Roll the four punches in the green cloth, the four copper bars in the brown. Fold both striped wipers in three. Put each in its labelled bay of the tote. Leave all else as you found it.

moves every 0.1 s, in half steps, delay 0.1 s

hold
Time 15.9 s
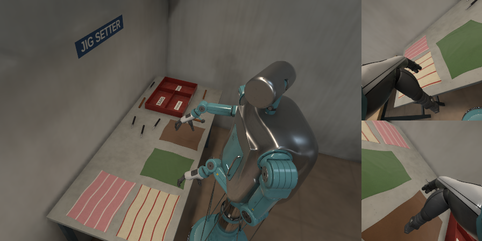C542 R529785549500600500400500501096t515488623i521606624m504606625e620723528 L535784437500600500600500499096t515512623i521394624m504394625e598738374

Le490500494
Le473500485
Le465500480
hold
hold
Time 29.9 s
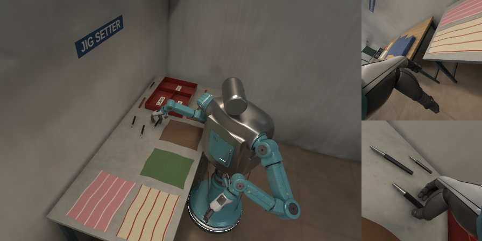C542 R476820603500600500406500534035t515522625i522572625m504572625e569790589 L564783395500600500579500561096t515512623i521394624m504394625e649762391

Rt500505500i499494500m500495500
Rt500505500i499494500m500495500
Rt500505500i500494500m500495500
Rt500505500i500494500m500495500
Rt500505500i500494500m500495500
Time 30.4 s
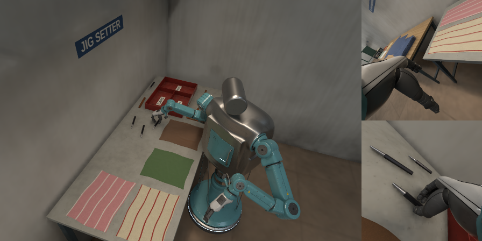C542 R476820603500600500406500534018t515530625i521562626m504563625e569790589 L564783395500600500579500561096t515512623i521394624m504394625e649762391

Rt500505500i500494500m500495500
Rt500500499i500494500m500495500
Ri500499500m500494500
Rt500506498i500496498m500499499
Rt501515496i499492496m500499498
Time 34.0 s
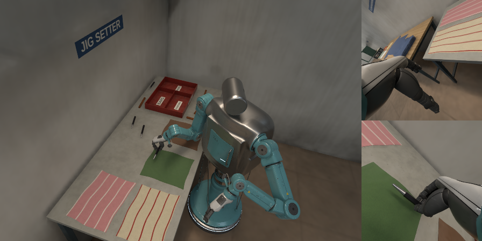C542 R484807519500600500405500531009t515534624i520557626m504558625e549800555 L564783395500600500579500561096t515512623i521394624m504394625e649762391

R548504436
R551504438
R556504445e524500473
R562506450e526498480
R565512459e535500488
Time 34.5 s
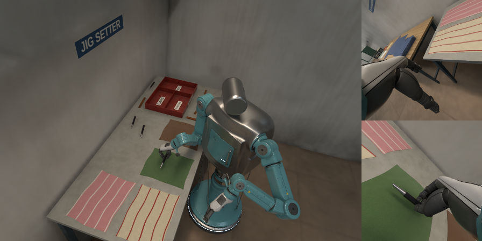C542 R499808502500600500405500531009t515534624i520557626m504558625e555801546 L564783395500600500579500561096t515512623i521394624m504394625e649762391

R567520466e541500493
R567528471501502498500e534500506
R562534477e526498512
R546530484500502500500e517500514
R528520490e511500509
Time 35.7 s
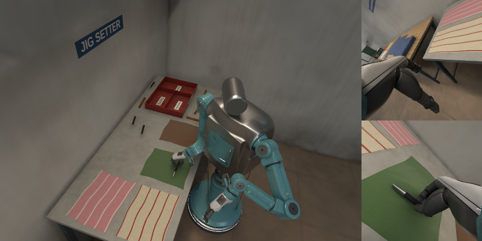C542 R518817493500600500405500532009t515534624i520557626m504558625e565800547 L564783395500600500579500561096t515512623i521394624m504394625e649762391

R500504500
R500504500
R500504500
R500504500
R500504500
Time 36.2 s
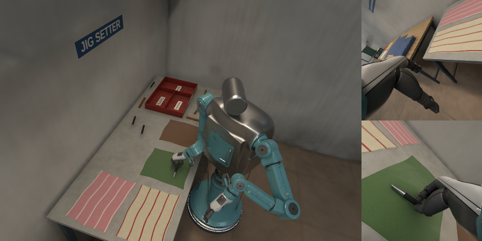C542 R518818493500600500405500532009t515534625i522557626m504558625e565800547 L564783395500600500579500561096t515512623i521394624m504394625e649762391

R500504500
R500504500
R500504500
R500504500
R500504500
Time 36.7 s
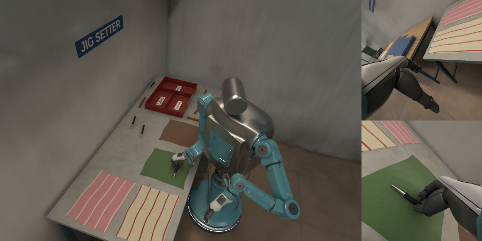C542 R518819493500600500405500532009t515534625i522557626m504558625e566800548 L564783395500600500579500561096t515512623i521394624m504394625e649762391

hold
R500500500t502521492
hold
hold
hold
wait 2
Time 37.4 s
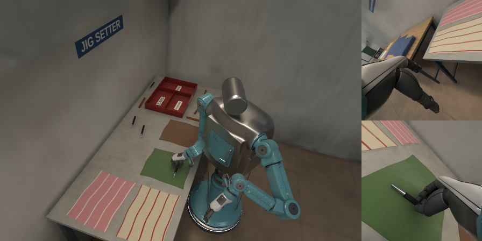C542 R518819493500600500405500532009t515534624i522557626m504558625e566800548 L564783395500600500579500561096t515512623i521394624m504394625e649762391

Rt502520493i498486495
Rt501510497i499493498m500497499
R500498500t500499500i501500500m500501500e490500502
Ri501501500e486502504
Rt500499500i500502500m500502500
R500500500t500499500i500502500m500502500
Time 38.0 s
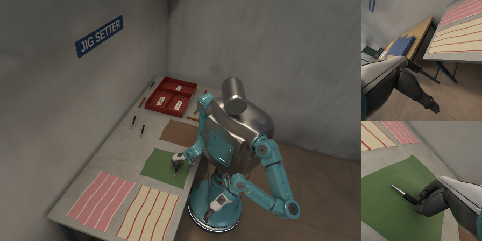C542 R518819493500600500405500532012t514532625i522558626m504560625e564801548 L564783395500600500579500561096t515512623i521394624m504394625e649762391

Rt500497500i500503500m500503500
Rt500496500i500506500m500504500
Rt501498500
Ri499503500
Ri499501499
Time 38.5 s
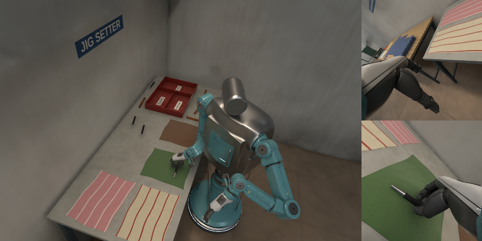C542 R518819493500600500405500532021t515528625i522564626m504564625e564801548 L564783395500600500579500561096t515512623i521394624m504394625e649762391

hold
hold
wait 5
R500490500500496500500m500501500
R497480500500492500500t500498500i500502500m500503500
R486464504500486500500e490500494
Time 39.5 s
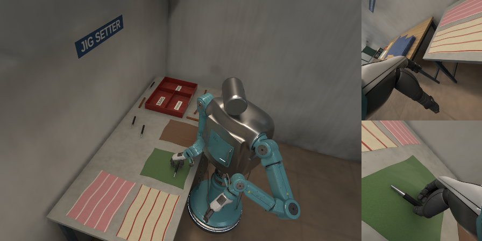C542 R518818493500600500405500530022t515529625i521565625m504565625e564801548 L564783395500600500579500561096t515512623i521394624m504394625e649762391

R472456508500484500500i500502500e491500489
R457460516500488500500t500499500e482500493
R446474525t500498500i500502500m500501500
R441484531500498500500
R441488534500498500500m500501500
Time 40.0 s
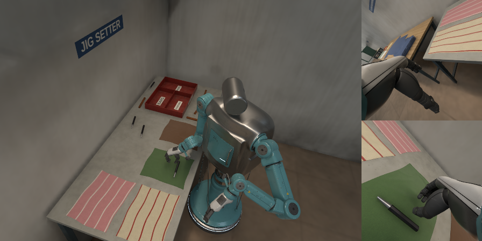C542 R508809497500600500402500521027t515526625i521568625m504568626e559801547 L564783395500600500579500561096t515512623i521394624m504394625e649762391

R443490538
R446492541502498501500t500499500i500501500m500501500
R449492546502496501500
R452492549500496500500t500499500i500501500m500501500e474496536
R455494551500496500500e476496540
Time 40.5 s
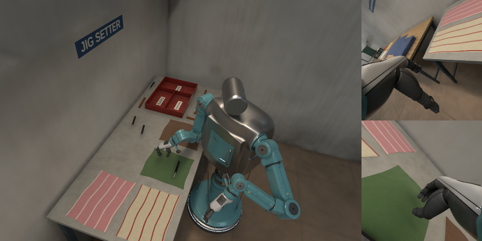C542 R494807508500600500402500519030t515525625i521569625m504569626e552800552 L564783395500600500579500561096t515512623i521394624m504394625e649762391

R457494553t500498500i500501500m500501500
R460494555500498500500
R461496557500496500500i500501500m500501500
R463496558
R463498558500498503500i500501500m500501500
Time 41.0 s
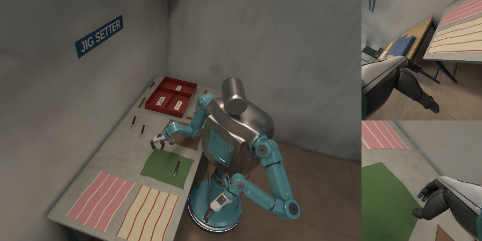C542 R483806522501600500401501515033t515523625i521571625m504570626e547799561 L564783395500600500579500561096t515512623i521394624m504394625e649762391

R461498557499498502500
R460500558500496500500
R463500558
R463500558502498501500e491486540
R463500558502498501500
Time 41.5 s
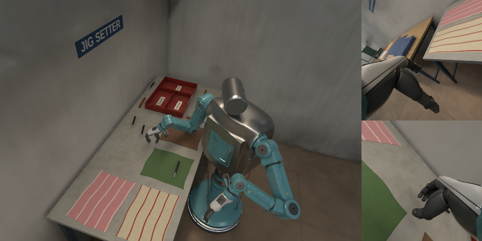C542 R473805537501600500401501513033t515523625i521571625m504571626e545797571 L564783395500600500579500561096t515512623i521394624m504394625e649762391

R463502558500496500500
R464504559
R464502559500498500500
R467504559502498501500
R467504559502496501500
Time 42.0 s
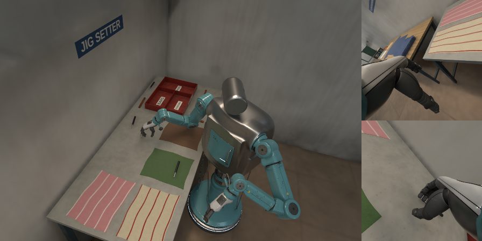C542 R465806550501600500401501511033t515523625i521571625m504571626e543793579 L564783395500600500579500561096t515512623i521394624m504394625e649762391

R467504559
R467504562499498502500
R470508562499498502500
R470508562502498501500
R470508562502498501500
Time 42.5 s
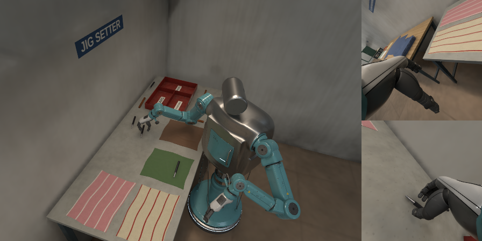C542 R455807568500600500400500508033t515523625i521571625m504571626e542790586 L564783395500600500579500561096t515512623i521394624m504394625e649762391

R472508560500498500500
R479506545500498500500
R488502529
R495502512
hold
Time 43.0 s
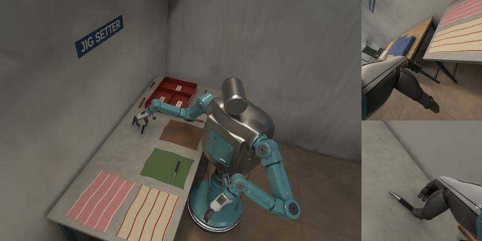C542 R450809579500600500400500506033t515523625i521571625m504571626e540787590 L564783395500600500579500561096t515512623i521394624m504394625e649762391

R500500500
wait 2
R500506500
R500512500
R499524502
R499532502
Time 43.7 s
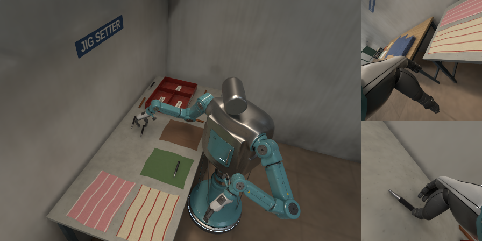C542 R450810580500600500400500506033t515523625i521571625m504571626e541787590 L564783395500600500579500561096t515512623i521394624m504394625e649762391

R499538502500498500500
R498536499
R500528500
R500516500
R500508500
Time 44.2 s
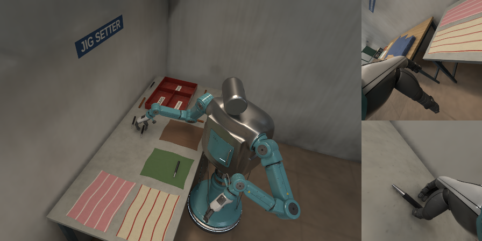C542 R450819580500600500400500505033t515523625i521571625m504571626e543789589 L564783395500600500579500561096t515512623i521394624m504394625e649762391

hold
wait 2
Rt500506500i500495500m500494500
hold
Rt500506500i500495500m500494500
Rt500505500i500495500m500494500
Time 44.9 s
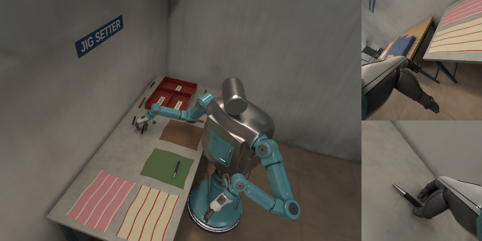C542 R449819580500600500400500505026t515527625i521568625m504567626e543789588 L564783395500600500579500561096t515512623i521394624m504394625e649762391

Rt500505500i500495500m500494500
Rt500503500i500495500m500494500
Rt500499499i500495500m500494499
Ri500495500m500494499
Rt500499500i500495500m500499500
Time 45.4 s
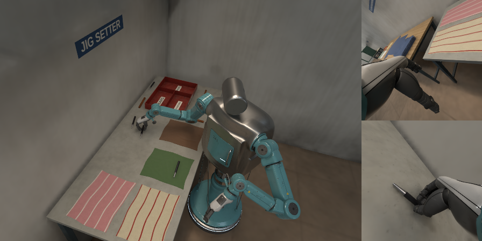C542 R449819580500600500400500505013t515531625i521560625m504559626e543789588 L564783395500600500579500561096t515512623i521394624m504394625e649762391

Ri500495500
Ri500495500
Rt501505499i500497499m501497499
Rt501513497i499493497m501494498
Rt502520494i499489495m500493497
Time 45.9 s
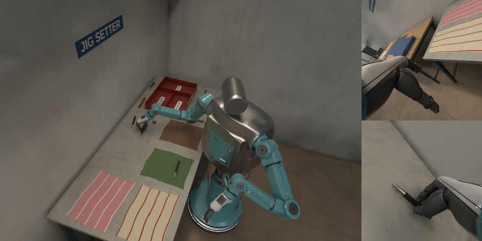C542 R449819580500600500400500505012t515529625i521556626m504557626e543789588 L564783395500600500579500561096t515512623i521394624m504394625e649762391

Rt502520493i499488495m500494497
Rt502521493i499487495m500492497
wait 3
R500490497
R502476491500502500500
R506454481500504500500
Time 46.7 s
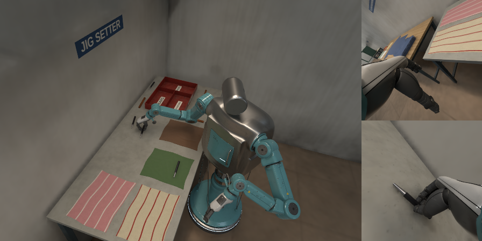C542 R450819580500600500400500505008t515531624i521555626m504555626e543789589 L564783395500600500579500561096t515512623i521394624m504394625e649762391

R512442468500506500500
R519452448500506500500
R525474432500506500500
R529488427500506500500
R530492426500506500500
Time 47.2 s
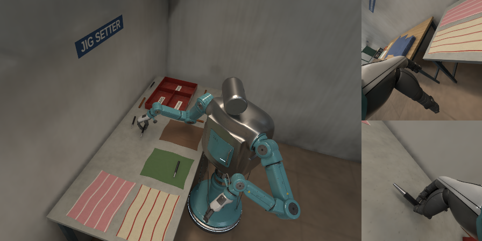C542 R453808569500600500401500510008t515531624i521555626m504555626e541790586 L564783395500600500579500561096t515512623i521394624m504394625e649762391

R533494425498506499500
R533494425498504499500
R535496427500504500500
R535496427500504500500
R537498426500504500500
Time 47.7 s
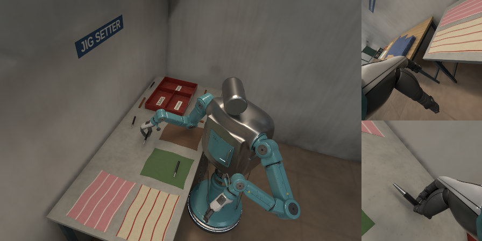C542 R462807550500600500401500515008t515531624i521555626m504554626e542794577 L564783395500600500579500561096t515512623i521394624m504394625e649762391

R539498428498504499500
R542500430498504499500
R543498432500504500500
R545500433500504500500e507510464
R546502434e507508464
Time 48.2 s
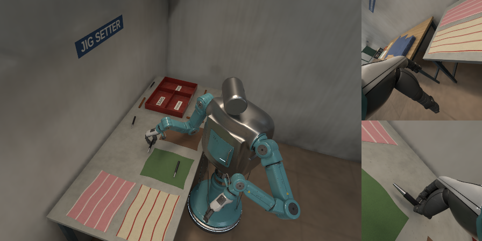C542 R472807531499600500402499519008t515531625i521555626m504554626e544798566 L564783395500600500579500561096t515512623i521394624m504394625e649762391

R546502434498504499500e510508461
R549502434
R551506435501504498500
R551506438
R554508441500504500500
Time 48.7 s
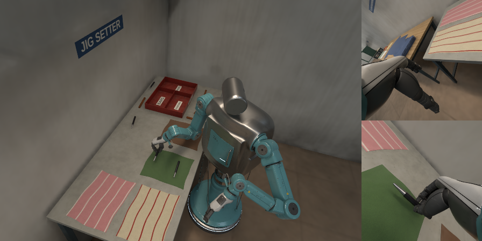C542 R485807514500600500402500522008t515531625i521555626m504554626e547800556 L564783395500600500579500561096t515512623i521394624m504394625e649762391

R559508445
R563512449498502499500
R565514453498504499500t501521493e534502479
R567522460
R564528469500504497500
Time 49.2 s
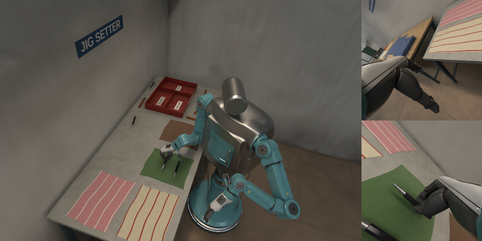C542 R500810500500600500403500525008t515531625i521555626m504554626e555801548 L564783395500600500579500561096t515512623i521394624m504394625e649762391

R550524480
R530516489
R512508495500500500500
hold
hold
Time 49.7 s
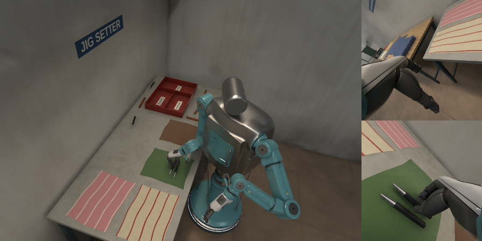C542 R511815495500600500404500527008t515531625i521555626m504555626e563801547 L564783395500600500579500561096t515512623i521394624m504394625e649762391

hold
R500500500
R500502500
R500506500
R499508502499498502500
R499510502
R497510500500498500500
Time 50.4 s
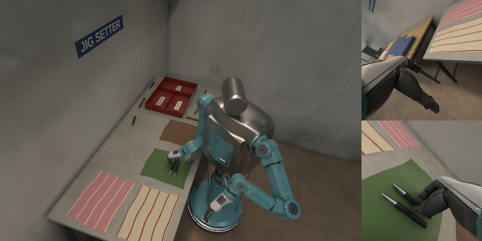C542 R511816495500600500404500527008t515531625i521555626m504555626e563801548 L564783395500600500579500561096t515512623i521394624m504394625e649762391

R497510500500498500500
R497508500500498500500
R499504502500498500500
hold
R500500500
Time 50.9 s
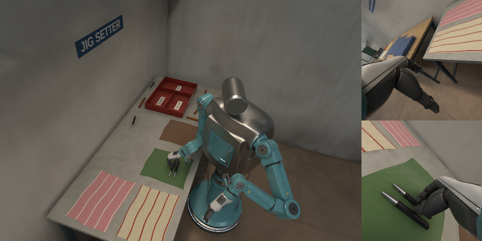C542 R510819495500600500403500525008t515531625i521555626m504555626e564801550 L564783395500600500579500561096t515512623i521394624m504394625e649762391

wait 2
Rt501520493i499488495m501493497
Rt500510498i500494498m500497499
Rt500499500i501500500m499500500
Ri500501500m500501500
Rt500499500i500502500m500502500
Rt500499500i499502500m500502500
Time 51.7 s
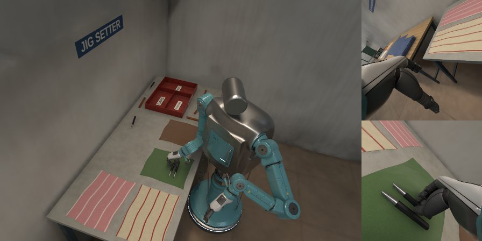C542 R510819495500600500403500525012t514529625i521556626m503556626e564801550 L564783395500600500579500561096t515512623i521394624m504394625e649762391

Rt500497500i500503500m500503500
Rt500496500i500503500m500503500
hold
hold
hold
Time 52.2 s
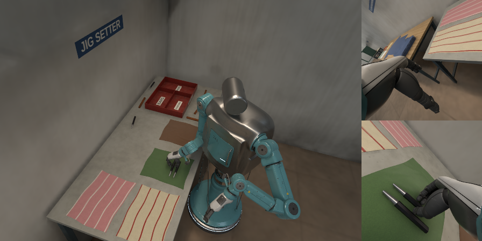C542 R510819495500600500403500525019t514526625i521560626m503560626e564801550 L564783395500600500579500561096t515512623i521394624m504394625e649762391

Rt500500499
hold
hold
Rt500502500i500502499m500503499
Rt501504501i500502500
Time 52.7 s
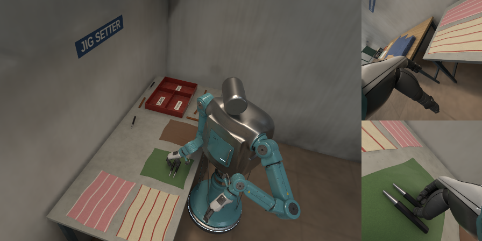C542 R510819495500600500403500525019t514526624i521560626m503560626e564801550 L564783395500600500579500561096t515512623i521394624m504394625e649762391

Rt501505501i500502500m501502500
hold
R500498500t500502500
R500490500500498500500
R496476502500496500500t500499500i500502500m500502500
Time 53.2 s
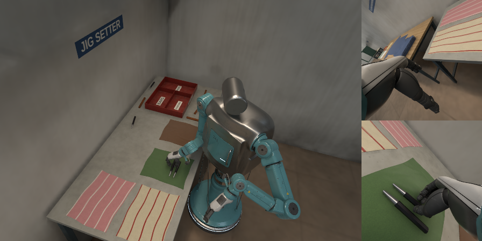C542 R510819495500600500403500525017t515531625i521562625m504562626e564801550 L564783395500600500579500561096t515512623i521394624m504394625e649762391

R483460507500492500500
R466452515500492500500t500498500i500502500m500502500
R451460526t500497500i500502500m500502500e452500501
R439474534502498501500
R435486541502498501500t500497500i500503500m500503500
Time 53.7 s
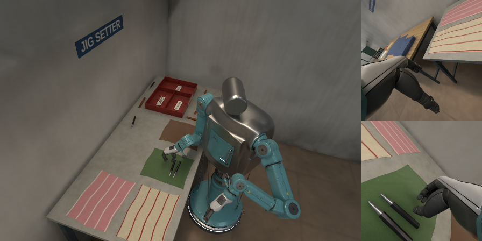C542 R503809499500600500402500520022t515528625i521565625m504565626e557801549 L564783395500600500579500561096t515512623i521394624m504394625e649762391

R437490546500498500500t500499500i500502500
R438492550500498500500t500498500i500502500m500502500
R441492552500496500500i500502500m500502500
R447494558
R450494560500496500500t501498500i500502500
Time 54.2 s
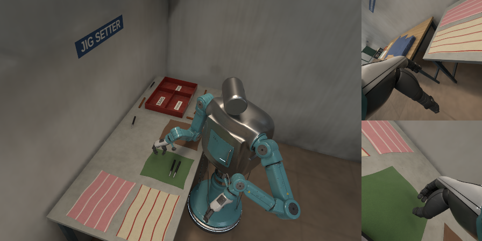C542 R487807512500600500401500517028t515526625i521568625m504568626e548800554 L564783395500600500579500561096t515512623i521394624m504394625e649762391

R452494561m500501500
R453496563500498503500m500501500e482490545
R455496564500498503500
R456496565500496500500t500499500i500501500m500501500
R458498567500496500500
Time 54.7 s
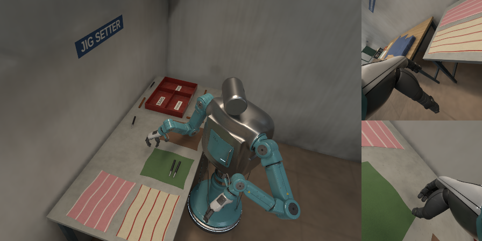C542 R474805528500600500401500514031t515524625i521570626m504570626e543798565 L564783395500600500579500561096t515512623i521394624m504394625e649762391

R458500567t500498500i500501500m500502500
R458498567502498501500i500501500
R456498565502498501500
R458500564500498500500
R458500564500498500500
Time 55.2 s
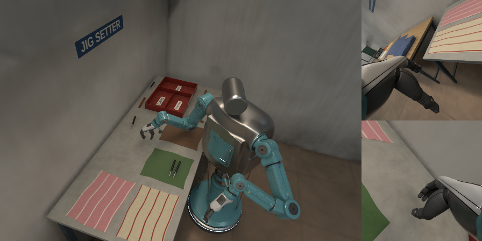C542 R463805545500600500401500512034t515522625i521571626m504572626e541795575 L564783395500600500579500561096t515512623i521394624m504394625e649762391

R458500567
R458502567500498503500
R458502567
R459502565500498503500
R461502567500498503500
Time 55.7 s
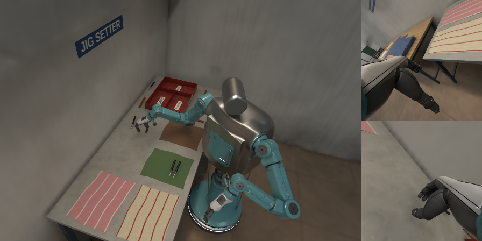C542 R452805563499600500400499510035t515522625i521571626m504572626e538791582 L564783395500600500579500561096t515512623i521394624m504394625e649762391

R461502569502498504500
R461504569502498504500
R462504568
R462506568500498503500
R462506568
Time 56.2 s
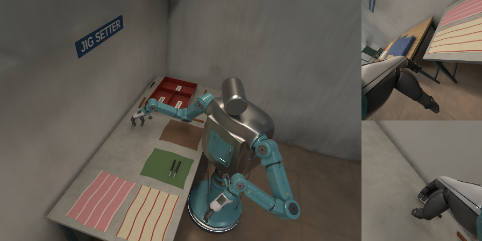C542 R443806579497600500400497508035t515522625i521571626m504572626e534786588 L564783395500600500579500561096t515512623i521394624m504394625e649762391

R464506569500498506500
R465504570
R467506569502500504500
R468506565502500504500
R476506548
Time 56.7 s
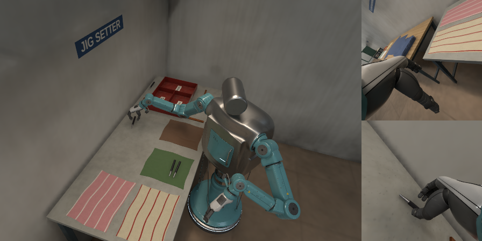C542 R432808598494600500400494507035t515522625i521571626m504572626e529781593 L564783395500600500579500561096t515512623i521394624m504394625e649762391

R487502531500500503500
R494500513
hold
R500500500
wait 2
R500504500
